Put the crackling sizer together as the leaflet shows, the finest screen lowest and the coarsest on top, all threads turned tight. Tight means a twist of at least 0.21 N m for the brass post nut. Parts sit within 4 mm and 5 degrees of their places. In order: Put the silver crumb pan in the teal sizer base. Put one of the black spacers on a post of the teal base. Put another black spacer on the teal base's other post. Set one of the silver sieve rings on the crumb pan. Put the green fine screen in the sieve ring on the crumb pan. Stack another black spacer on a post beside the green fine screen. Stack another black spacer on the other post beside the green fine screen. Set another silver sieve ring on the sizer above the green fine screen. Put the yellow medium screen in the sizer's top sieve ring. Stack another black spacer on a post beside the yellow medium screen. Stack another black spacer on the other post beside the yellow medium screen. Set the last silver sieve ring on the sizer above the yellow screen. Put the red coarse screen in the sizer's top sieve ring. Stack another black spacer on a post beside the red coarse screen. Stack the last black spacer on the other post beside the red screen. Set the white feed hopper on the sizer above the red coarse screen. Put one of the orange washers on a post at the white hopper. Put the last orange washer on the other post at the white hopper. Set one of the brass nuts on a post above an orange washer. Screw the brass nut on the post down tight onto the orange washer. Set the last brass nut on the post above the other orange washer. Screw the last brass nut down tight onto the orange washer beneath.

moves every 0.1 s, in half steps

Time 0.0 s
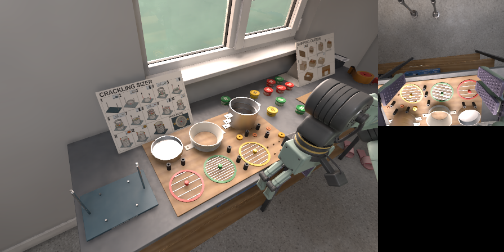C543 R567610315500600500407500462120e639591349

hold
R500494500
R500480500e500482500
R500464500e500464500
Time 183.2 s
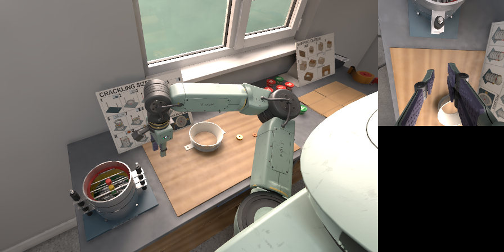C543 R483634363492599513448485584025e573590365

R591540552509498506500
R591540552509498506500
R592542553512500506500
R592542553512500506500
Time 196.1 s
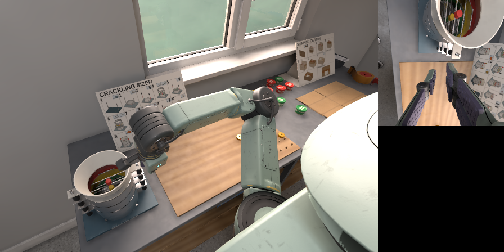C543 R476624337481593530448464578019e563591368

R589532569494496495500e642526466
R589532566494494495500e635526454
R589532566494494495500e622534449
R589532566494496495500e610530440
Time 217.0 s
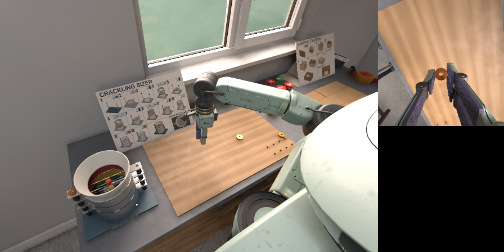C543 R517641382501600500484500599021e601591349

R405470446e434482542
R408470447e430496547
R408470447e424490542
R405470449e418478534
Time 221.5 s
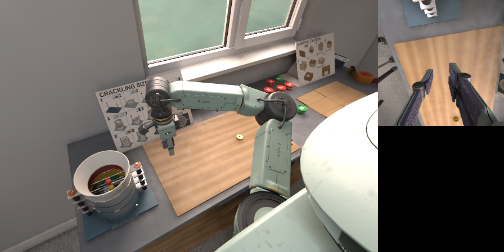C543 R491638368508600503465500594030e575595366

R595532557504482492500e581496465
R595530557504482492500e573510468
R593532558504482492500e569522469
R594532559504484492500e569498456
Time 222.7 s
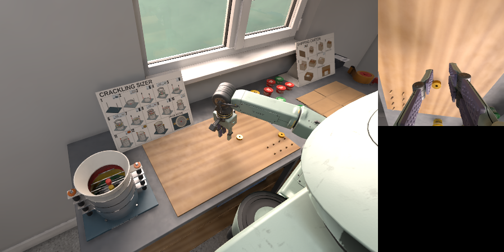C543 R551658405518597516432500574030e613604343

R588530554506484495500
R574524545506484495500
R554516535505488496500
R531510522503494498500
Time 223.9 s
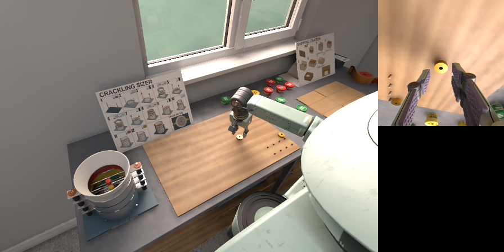C543 R569668417519596522424500565042e619609337

R507542510
R506536508
R504524505
hold
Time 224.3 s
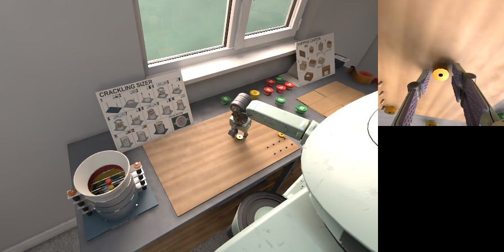C543 R570675418519596522424500565042e619613338

hold
hold
hold
R500500500500500500479
hold
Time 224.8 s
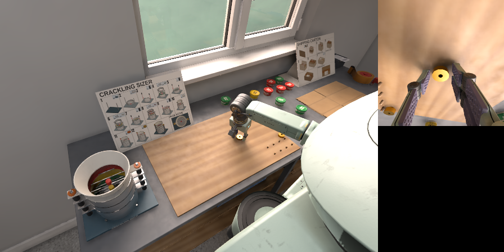C543 R570675418519596522424500565040e619613338

hold
hold
hold
hold
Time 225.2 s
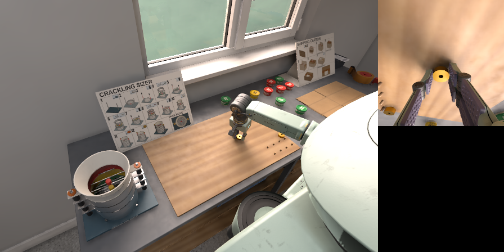C543 R570675418519596522424500565029e619613338

hold
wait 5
R500498500
R500484500
R499468498e500492497
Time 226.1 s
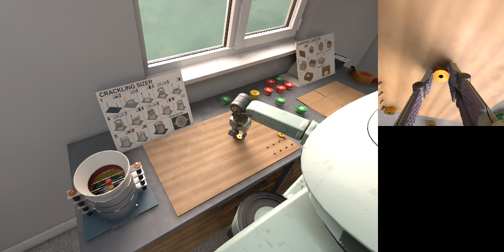C543 R570674418519596522424500565029e619612338

R486464491
R467468480500498500500
R442468466500496500500
R425462456500496500500
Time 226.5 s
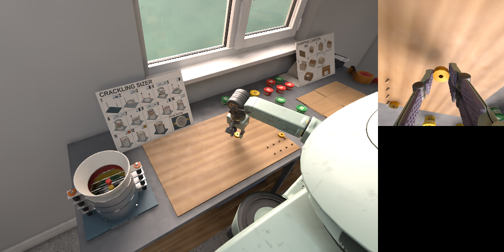C543 R564667414519596523423500564029e618609338

R416458451500496500500
R412456446500494500500
R411458444498494501500
R409456445498494501500
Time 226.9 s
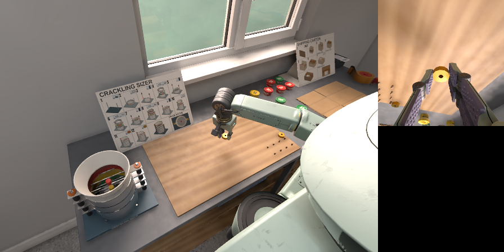C543 R548659405518595524421499562029e613603343

R411456447e456474538
R409456445499496498500
R413458447499494498500
R411456447500494500500
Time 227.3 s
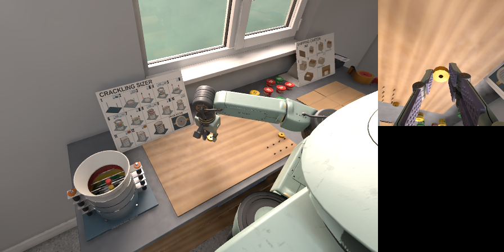C543 R527649392518595524419500558029e602596351

R411458447498494501500
R413458447498494501500
R412456449498494501500
R411456447500494500500
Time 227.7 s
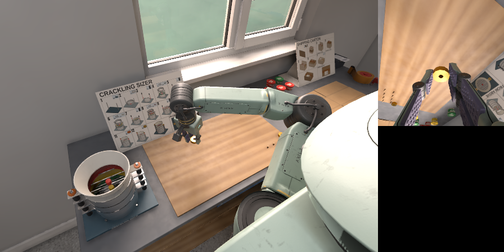C543 R508640381516596525416500555029e588588357

R412458446
R411458444500496500500
R412458446498494501500
R412456449498494501500
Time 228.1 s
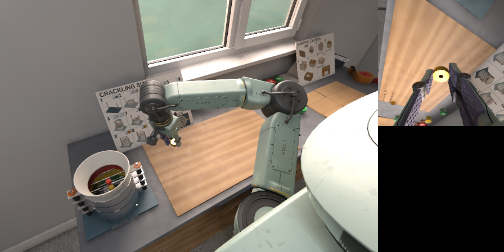C543 R490631369516595525414501552029e570580361

R412456449501494502500e405486513
R411458447501494502500e399500515
R409460445500494500500e399494505
R409462445500494500500
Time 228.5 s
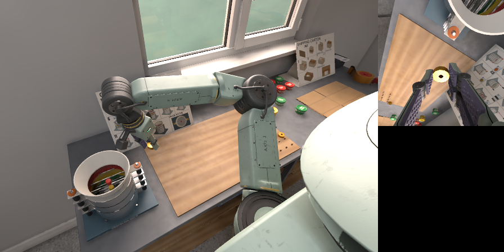C543 R473623359514596526413500549029e549577363

R411468444501494502500
R408476444500494503500
R405484443498494501500
R405492443500494500500e390518483
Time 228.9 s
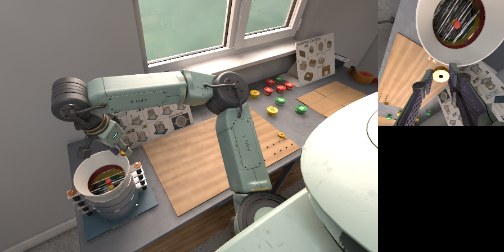C543 R451616346514596526411501545029e528573358

R405498443501494502500e391526481
R404504442501494502500
R403504440501494502500
R404508442501494502500
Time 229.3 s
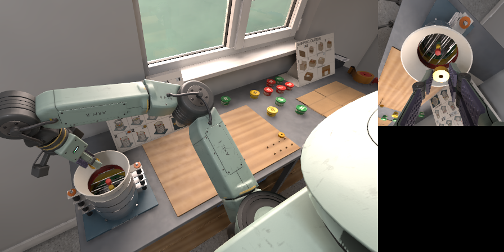C543 R431616334513595527409501541029e505577351

R415518449500494503500
R428528457
R448530471500496503500
R467530482
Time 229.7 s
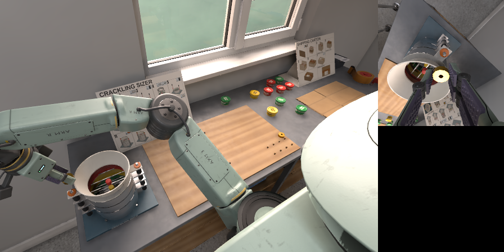C543 R416621324512596527408500538029e491580342

R485520494
hold
R500500500
hold
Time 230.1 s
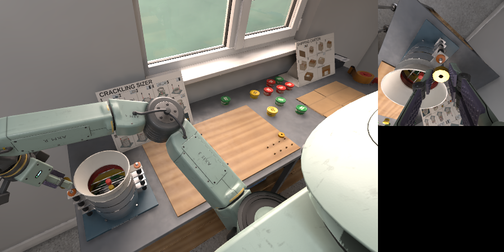C543 R414624323511596527407500538029e489582342

R500502500
R500514500499500498500
R500526500
R499532498499500498500
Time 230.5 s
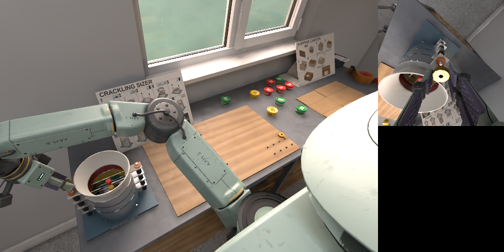C543 R414627323511596526407501538029e489583343

R499532498
R502528499
R503524500
R500516500500510500500
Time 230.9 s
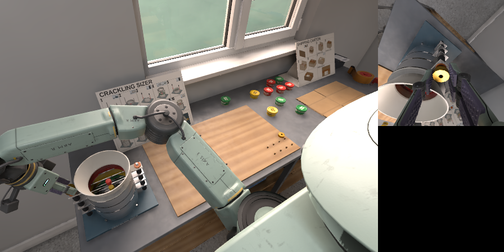C543 R414633323512596526408501538029e489585344

R498506501500520500500
R498502501502528499500
R498502501500530500500
R498502501500532500500
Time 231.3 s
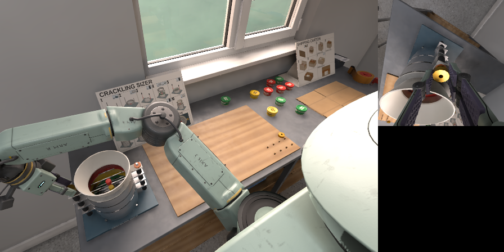C543 R414633323517596523417501556029e487586343

R500502503499534498500
R500502503500534500500
R500502503500532500500
R498502501500520500500
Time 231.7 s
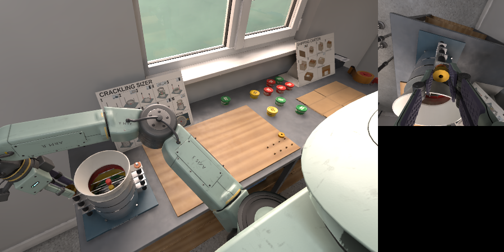C543 R414633323522596518432501573029e485587341

hold
hold
R501502502500500500510
R501502502500500500505
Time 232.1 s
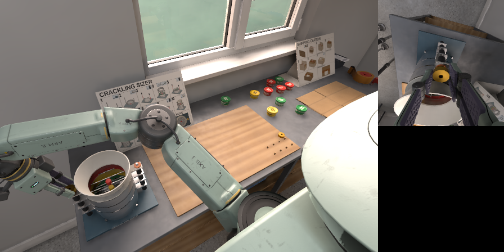C543 R414634323522596518433501574033e485587341

hold
hold
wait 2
R500502500500498500500
R500508500503486500500
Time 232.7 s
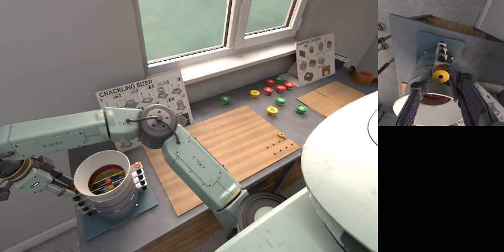C543 R414634323522596519432501573034e485587341

R503514500503476500500
R510510503501482502500
R516504508
R507500512
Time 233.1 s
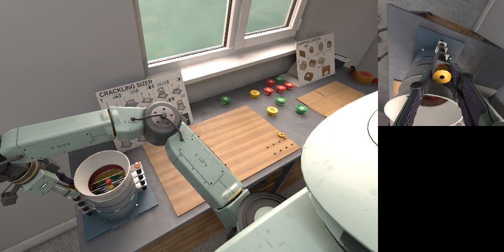C543 R416636325519596522425500566035e487587344

R492498509
R472500486
R461500462
R472500463
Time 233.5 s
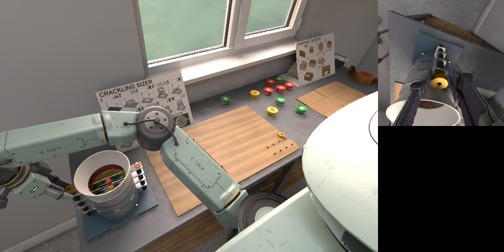C543 R410635320519596522425500566034e483588340

R500500480
R528500514
R539500538
R525498536
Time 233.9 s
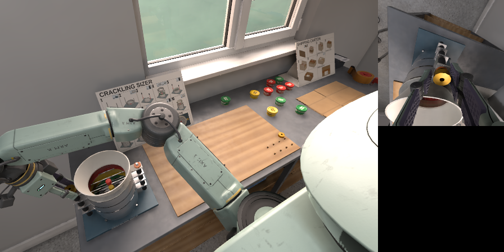C543 R415636324519596522425500566034e487587343

R500498517
R472500486
R462502463
R472500463
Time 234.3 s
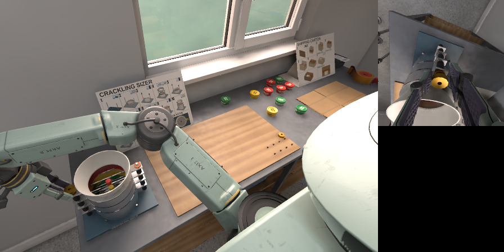C543 R411635321520596522425501566034e483588340

R498502481
R527500512
R539500538
R528500537
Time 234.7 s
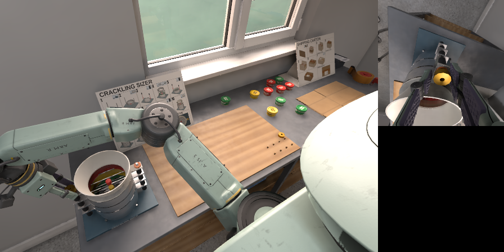C543 R415636324519596522425499566035e486587343

R500498520
R472500486
R461500462
R472500463
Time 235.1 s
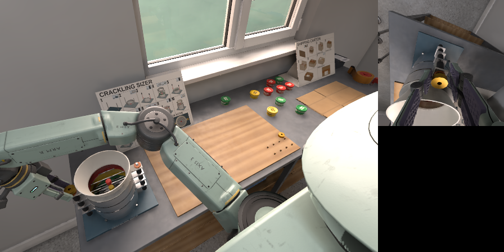C543 R410635320519596522425500566034e483588340

R501502482
R528500514
R538498537
R526500535
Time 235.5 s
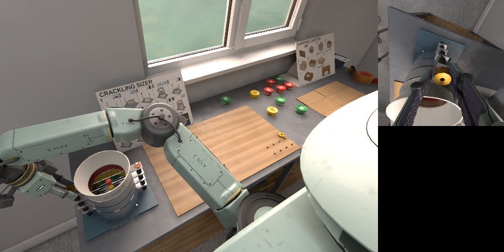C543 R415636324518596522425499566035e486587343

R500500520
R473498488
R461500462
R472500463
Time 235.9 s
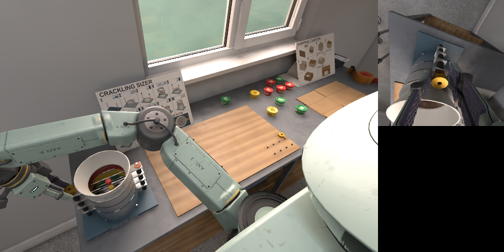C543 R411635320519596522425500566034e483588340

R500500483
R528500514
R538500537
R524500535
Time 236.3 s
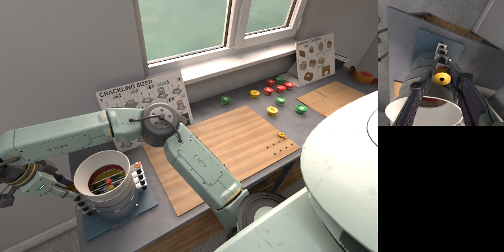C543 R415636324519596522425500566034e486587343

R502498519
R473498488
R461500462
R474500462
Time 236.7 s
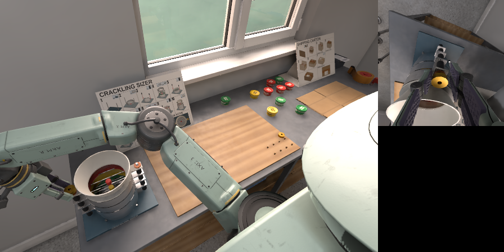C543 R411635320519596522425500566034e484588340

R498500481
R526500515
R539500538
R525500536
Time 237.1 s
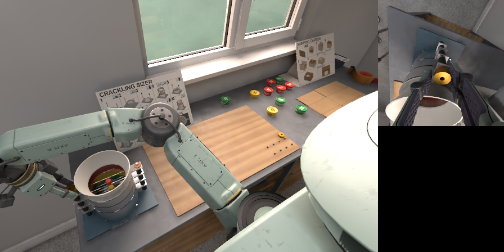C543 R415636324518596522425499566035e487587343

R499500518
R472500486
R461500462
R472500463
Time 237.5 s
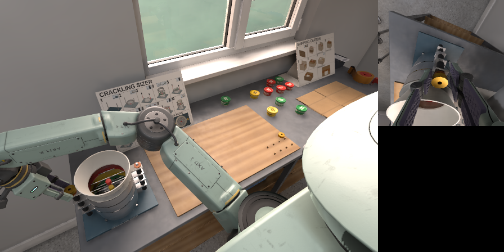C543 R412635321519596521425501566035e483588340

R500500483
R528500514
R538500537
R525500536
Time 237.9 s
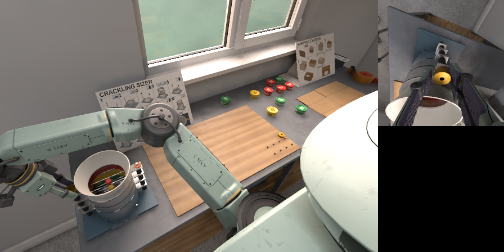C543 R415636324519596522425500566034e486587343

R503500520
R489500498
R491500484
R495500486
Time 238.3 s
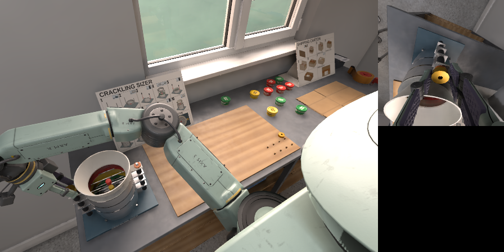C543 R414635323519596522425500566034e486587343

R498500494
hold
hold
R509500506
R517500510
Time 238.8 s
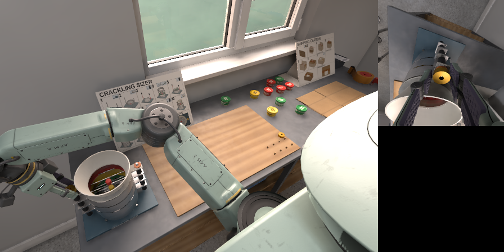C543 R415636324519596522425500566034e486587343

R510500513
R492498509
R471500484
R461500462
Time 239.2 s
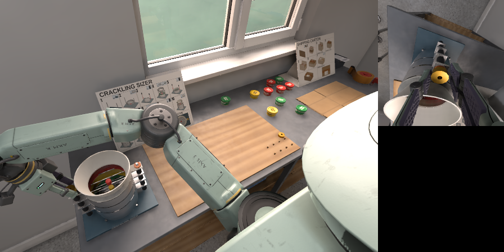C543 R414635324520596521425501566036e486588343

R472500463
R500502480
R528500514
R539498538
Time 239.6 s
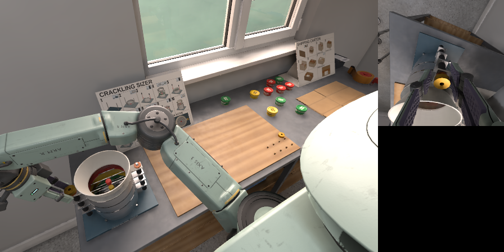C543 R413636322519596522425500566035e484588341

R528498537
R500498520
R472500486
R461502462
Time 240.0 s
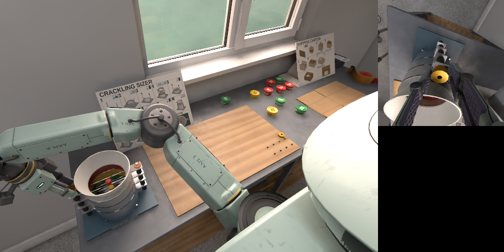C543 R413635323519596521425501566035e486588342

R472502463
R501502482
R528500514
R538498537
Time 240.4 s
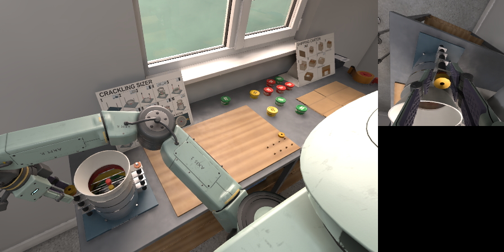C543 R413636322519596522425500566035e484588341

R525498536
R502498519
R473500488
R461502462
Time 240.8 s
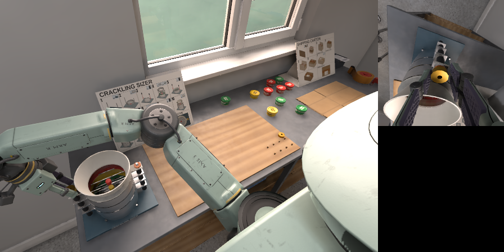C543 R413635323520596521425501566036e486588343

R472500463
R500500483
R528500514
R538500537
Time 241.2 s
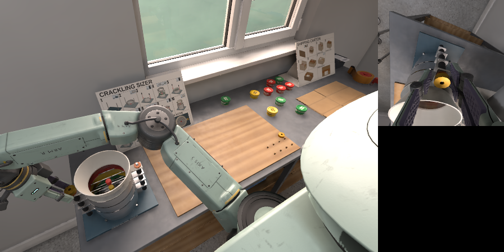C543 R412635321519596522425499566036e484588341

R525500536
R503498520
R489500498
R491502484
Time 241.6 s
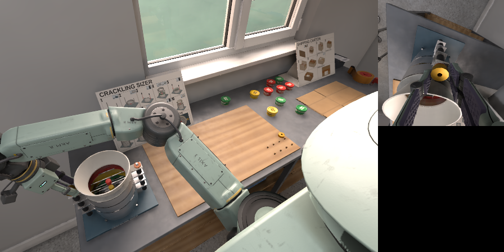C543 R415635325519596522425500566034e487587344

R492500486
hold
R500500500
hold
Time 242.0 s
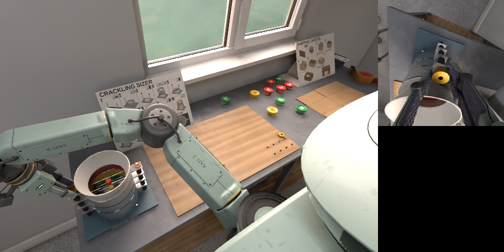C543 R414635323519596522425500566034e486587343

hold
R510500503
R516500508
R508500514
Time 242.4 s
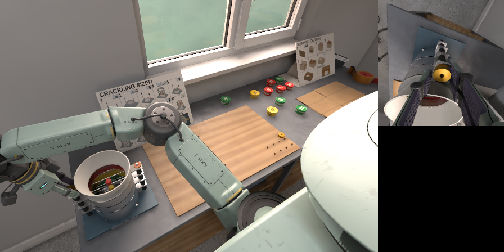C543 R415636324519596522425500566035e487587344

R494500509
R477500490
R468500471
R478500471
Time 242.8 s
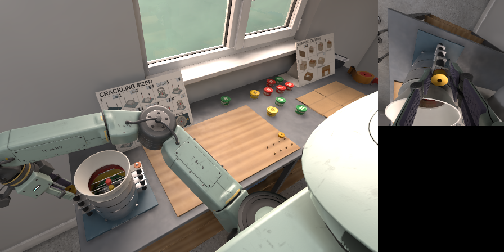C543 R412635322519596522425500566035e484588341

R501500482
R523500508
R532500529
R520500530
